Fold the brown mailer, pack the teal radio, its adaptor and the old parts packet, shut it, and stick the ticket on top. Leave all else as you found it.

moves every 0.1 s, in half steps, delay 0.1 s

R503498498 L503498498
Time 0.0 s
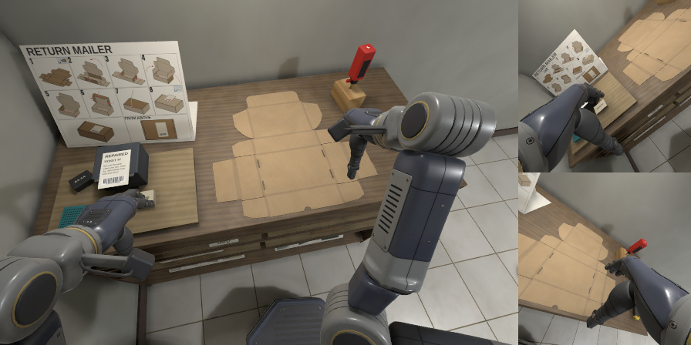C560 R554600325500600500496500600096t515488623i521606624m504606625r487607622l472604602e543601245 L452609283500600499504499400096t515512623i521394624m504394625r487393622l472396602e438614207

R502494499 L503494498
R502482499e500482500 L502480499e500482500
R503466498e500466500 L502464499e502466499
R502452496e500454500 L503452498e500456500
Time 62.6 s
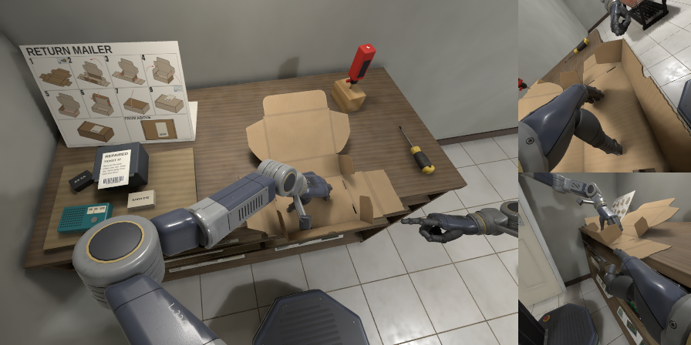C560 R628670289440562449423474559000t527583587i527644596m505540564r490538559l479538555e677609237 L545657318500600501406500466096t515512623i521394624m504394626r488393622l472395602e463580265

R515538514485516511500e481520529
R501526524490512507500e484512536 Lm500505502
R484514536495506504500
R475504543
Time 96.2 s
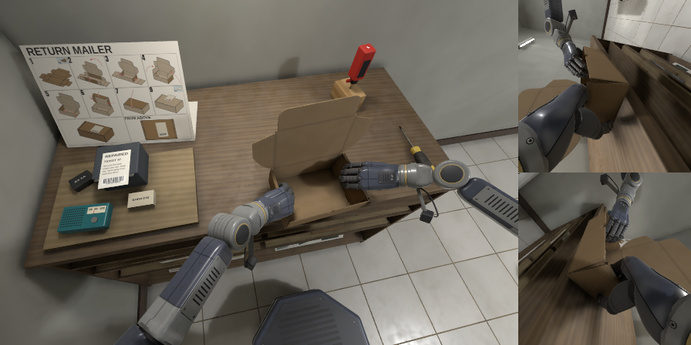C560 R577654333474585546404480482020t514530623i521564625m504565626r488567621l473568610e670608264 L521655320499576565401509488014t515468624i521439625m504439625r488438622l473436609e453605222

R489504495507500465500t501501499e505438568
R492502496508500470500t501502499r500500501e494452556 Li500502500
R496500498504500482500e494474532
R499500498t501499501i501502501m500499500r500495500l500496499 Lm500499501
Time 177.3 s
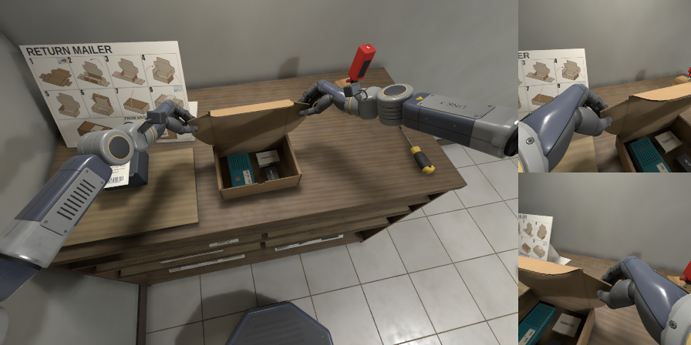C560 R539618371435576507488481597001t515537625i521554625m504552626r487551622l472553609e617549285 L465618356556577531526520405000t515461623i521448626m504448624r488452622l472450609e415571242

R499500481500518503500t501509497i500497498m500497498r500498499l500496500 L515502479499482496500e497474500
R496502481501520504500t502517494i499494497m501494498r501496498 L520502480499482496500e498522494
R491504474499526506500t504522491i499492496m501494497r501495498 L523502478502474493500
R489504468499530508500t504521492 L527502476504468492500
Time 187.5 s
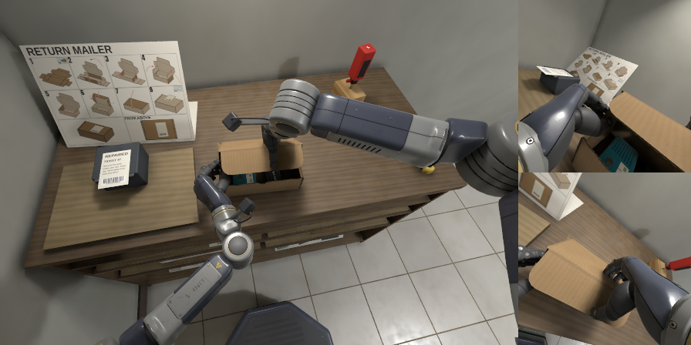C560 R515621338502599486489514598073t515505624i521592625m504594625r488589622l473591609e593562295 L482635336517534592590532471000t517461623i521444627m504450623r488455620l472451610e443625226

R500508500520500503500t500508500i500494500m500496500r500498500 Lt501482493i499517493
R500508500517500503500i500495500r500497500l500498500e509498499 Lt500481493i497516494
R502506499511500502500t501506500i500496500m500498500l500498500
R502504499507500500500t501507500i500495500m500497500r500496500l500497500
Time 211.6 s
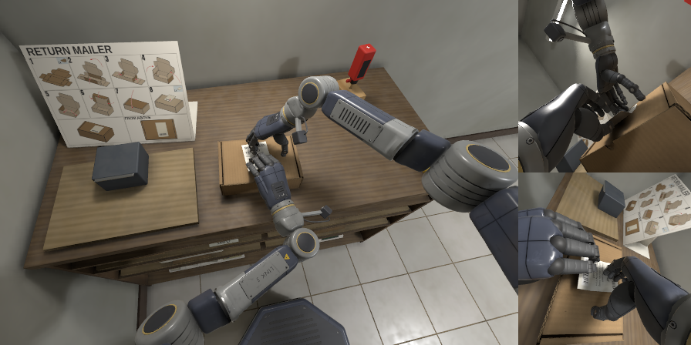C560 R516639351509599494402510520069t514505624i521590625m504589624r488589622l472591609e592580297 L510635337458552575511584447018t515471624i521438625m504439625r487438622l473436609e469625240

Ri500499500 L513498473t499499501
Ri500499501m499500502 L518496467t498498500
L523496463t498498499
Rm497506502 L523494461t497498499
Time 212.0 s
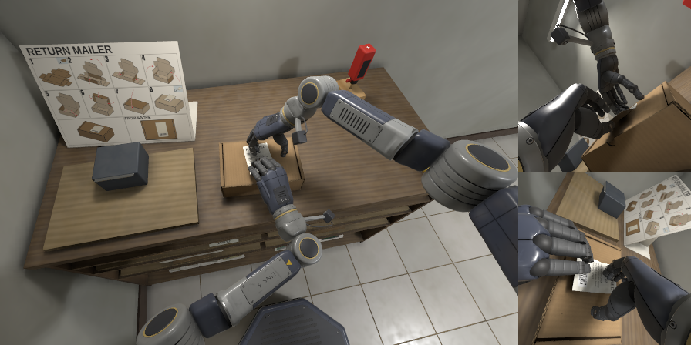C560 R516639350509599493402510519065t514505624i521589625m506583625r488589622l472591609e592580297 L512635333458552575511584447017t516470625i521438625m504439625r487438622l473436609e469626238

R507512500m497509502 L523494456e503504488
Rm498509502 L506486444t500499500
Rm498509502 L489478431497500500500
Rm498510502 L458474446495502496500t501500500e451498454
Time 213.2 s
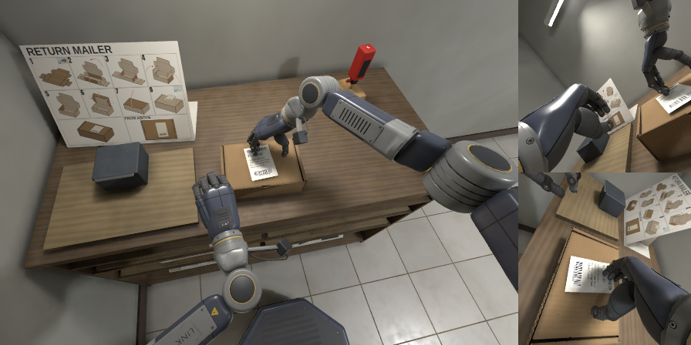C560 R516639350509599493402511519067t514505624i521588626m504586625r488589622l472591609e591580297 L480622314467563570512577437015t515468625i521438625m504439625r487438622l473436609e437610213

Rm498515502 L408476496491506494500e454420440
Rm499515502 L444484499
Rm499515502 L482494499
Rm499516501
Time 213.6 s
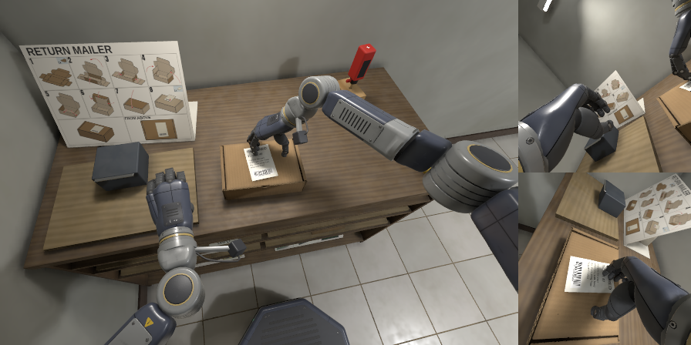C560 R516639351510599494403511520067t514505624i521588626m503587625r488589622l472591609e591580297 L462618313473568568512572432015t515468625i521438625m504439625r487438622l473436609e427595201

hold
L501500502
Rm499515501
R502500499 Lt500508500i500492500m500492500r500491500l500492500
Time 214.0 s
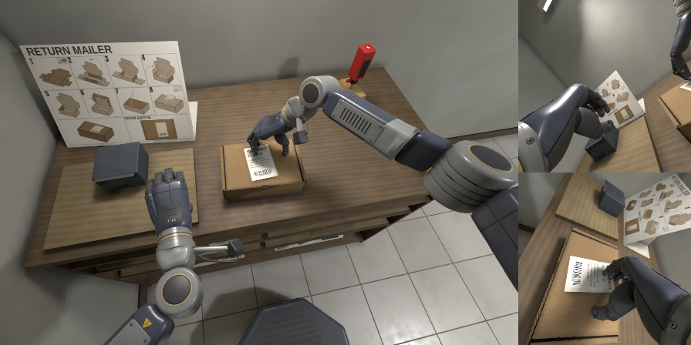C560 R516639351509599494403510520068t514505624i521588626m504589625r488589622l472591609e592580297 L462618313473568568512573432015t515468625i521438625m504439625r487438622l473436609e427595201

R502478499 Lt500516500i500484500m500487500r501487500l499484500
R503470478m500510501 Lt500523500i500477500m500481500r501481500l498478500
R511478440m501494500 Lt500526500i500475500m500479501r500477500l499477498
R521500423m501488499 Lt500519500i500482500m500482500l501484497
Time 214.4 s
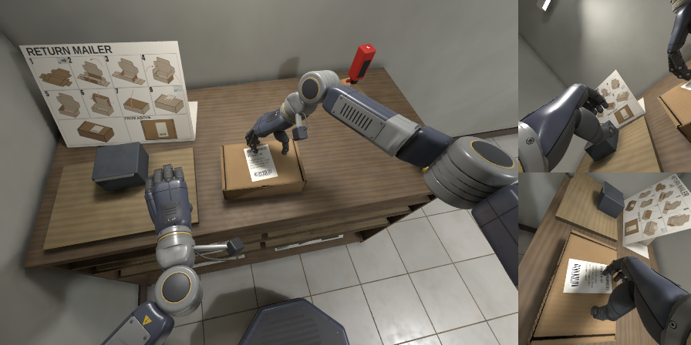C560 R516636349511599493403512520075t514506624i521588626m503603626r488589622l472591609e593578298 L462618313473568568512572432045t515483625i521422625m504425626r488425622l472419609e427595201

R515524447m501488499e542514494 Lm500486499r500487499
R506538481
R500528497
R503506500
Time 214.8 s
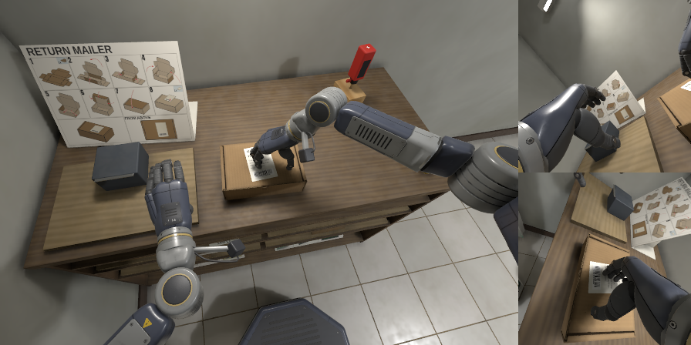C560 R518639339510599493403511520068t515505624i521588626m504588624r488589622l472591609e603582297 L462618313472568568512573432083t515502625i521405626m504405625r488404621l473404607e427595201

R504484499
R507466492i500500499
R512470462
R518496437
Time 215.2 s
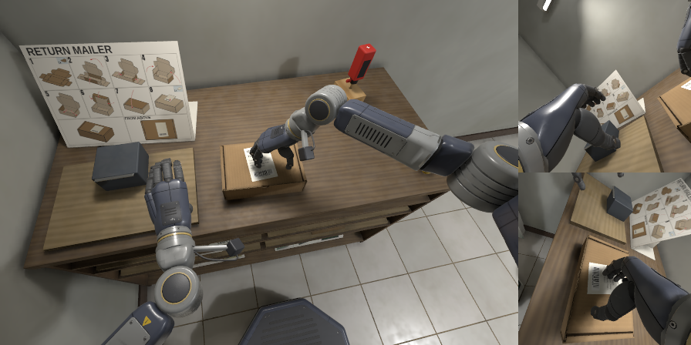C560 R519635338511599493403512520068t514505624i521588625m504589625r488589622l472591609e607580297 L462618313473568568512572432083t515502625i521405626m504404625r488404621l473404607e427595201

R513524453e527512493
R505538484e504516495
R502528499e496510498
R501502502
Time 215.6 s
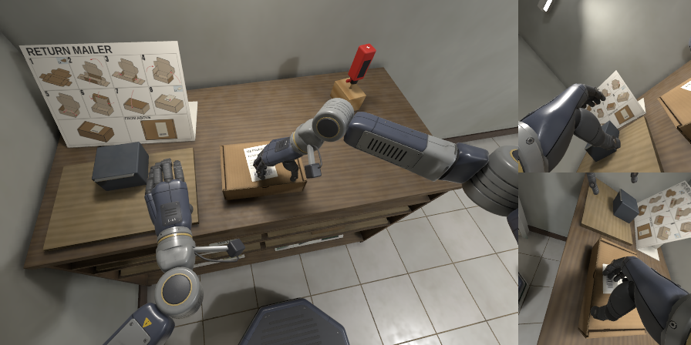C560 R521640330510599493403512520067t515505624i521588625m504588625r488589622l472591609e610582296 L462618313472568568512573432083t515502625i521405626m504404625r488404621l473404607e427595201

R507464500
R516430498
R541424495
R568442492e557476490
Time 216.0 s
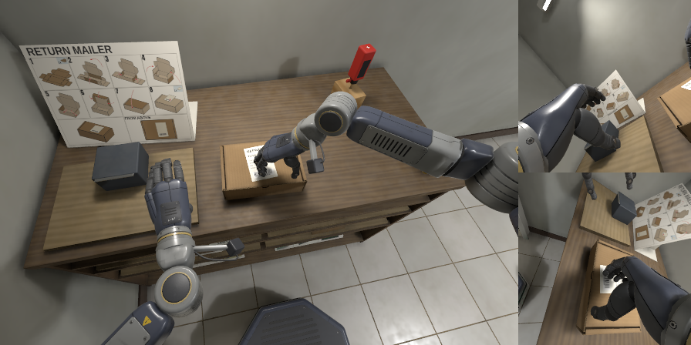C560 R522632330511599493403512520068t515505624i521588625m504589625r488589622l472591609e612579296 L462618313473568568512572432083t515502625i521405626m504404625r488404621l473404607e427595201

R587456491e573482481
R595464490e576490474
R595468490e572494470
R595466490e571490465
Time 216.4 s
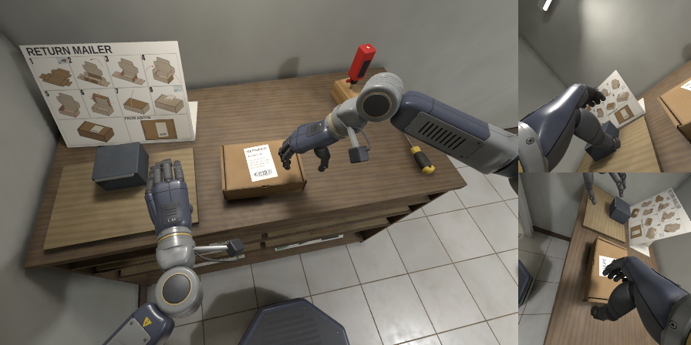C560 R539622328511599493403512520068t515505624i521588625m504589625r488589622l472591609e627575293 L462618313473568568512572432083t515502625i521405626m504404625r488404621l473404607e427595201

R596466489e569488462
R595466488
R593466489
R586470492
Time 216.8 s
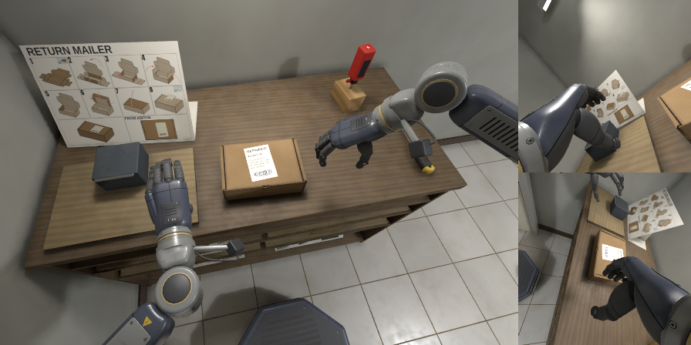C560 R562614326511599493403512520068t515505624i521588625m504589625r488589622l472591609e646573281 L462618313473568568512572432083t515502625i521405626m504404625r488404621l473404607e427595201

R551482495
R515494497
hold
hold
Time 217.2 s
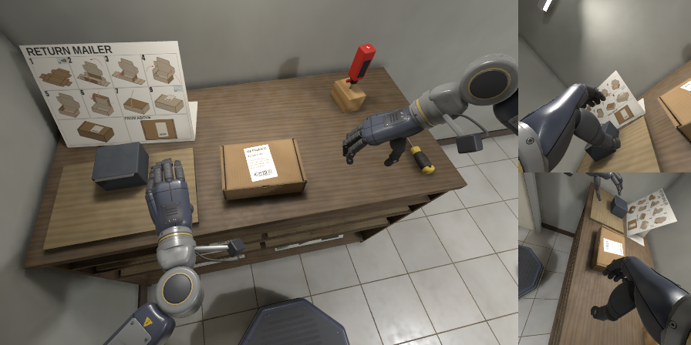C560 R572611325511599493403512520068t515505624i521588625m504589625r488589622l472591609e649573278 L462618313472568568512573432083t515502625i521405626m504404625r488404621l473404607e427595201

hold
hold
hold
hold
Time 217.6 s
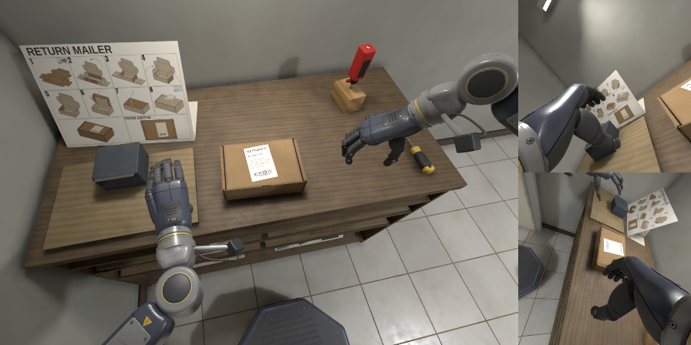C560 R571611325511599493403512520068t515505624i521588625m504589625r488589622l472591609e649573278 L462618313472568568512572432083t515502625i521405626m504404625r488404621l473404607e427595201

hold
hold
hold
hold
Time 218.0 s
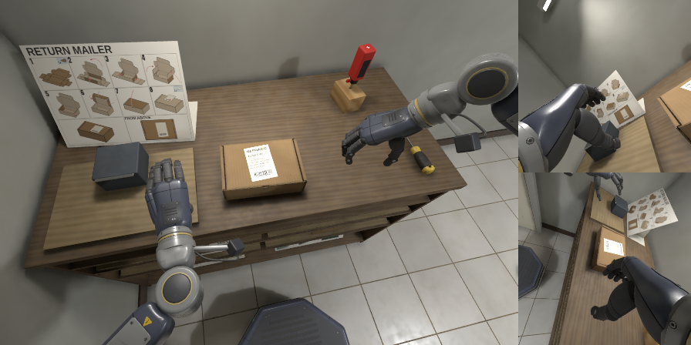C560 R571611325511599493403512520068t515505624i521588625m504589625r488589622l472591609e649573278 L462618313473568568512572432083t515502625i521405626m504404625r488404621l473404607e427595201

hold
hold
hold
hold
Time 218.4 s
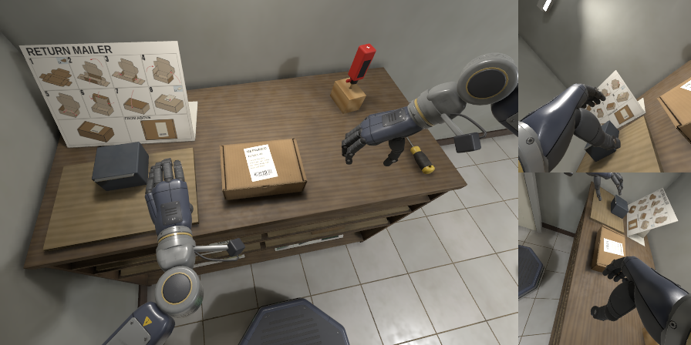C560 R571611325511599493403512520068t515505624i521588625m504589625r488589622l472591609e649573278 L462618313473568568512572432083t515502625i521405626m504404625r488404621l473404607e427595201

done
